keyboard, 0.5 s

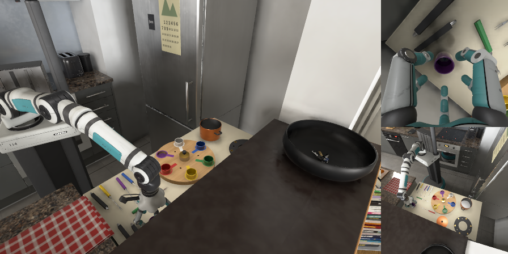R -138 731 478, 0 100 0, 72 0 70, 81, tips 0 -49 146, 46 -15 146, 29 39 147, -29 39 146, -47 -15 146. Base. Camera 809, 0 55 83, 100 0 0

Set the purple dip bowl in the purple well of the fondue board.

> d1 f1 s1
